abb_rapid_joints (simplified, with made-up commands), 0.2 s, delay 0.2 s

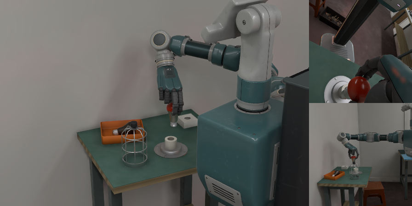R joints 90 43 -84 68 120 -115 -116, 527 -227 143, 1 1 -100, -87 50 -1, 41, tips 15 19 124, 24 75 125, 6 75 125, -10 42 56, -22 41 51. Torso joints 534. Camera -570 863 862, 67 -61 -41, -68 -73 -1
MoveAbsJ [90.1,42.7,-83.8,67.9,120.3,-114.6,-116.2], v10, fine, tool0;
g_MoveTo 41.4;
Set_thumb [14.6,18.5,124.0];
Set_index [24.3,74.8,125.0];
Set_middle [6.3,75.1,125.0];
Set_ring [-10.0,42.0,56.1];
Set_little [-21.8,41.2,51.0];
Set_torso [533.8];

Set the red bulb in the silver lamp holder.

MoveAbsJ [105.8,33.5,-112.0,74.8,120.0,-115.3,-156.7], v600, fine, tool0;
g_MoveTo 26.8;
Set_thumb [15.4,33.3,121.1];
Set_index [22.7,67.1,123.6];
Set_middle [6.2,68.1,123.4];
Set_ring [-10.5,41.6,56.7];
Set_little [-21.1,40.4,51.6];
